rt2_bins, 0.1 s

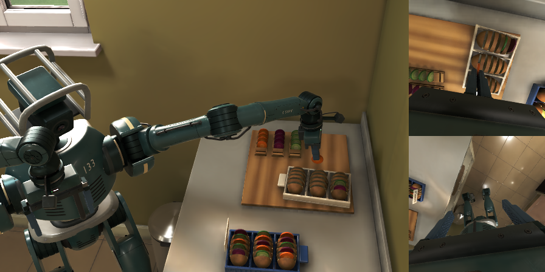R 347 -57 377, 0 0 -100, 0 -100 0, 110. L 285 746 126, 11 14 -98, 72 -69 -2, 4. Base. Camera 1137 -95 1136, -70 36 -62, 50 86 -7

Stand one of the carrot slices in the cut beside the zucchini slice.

0 128 128 128 128 128 128 0 145 133 128 131 125 126 245 128 128 128
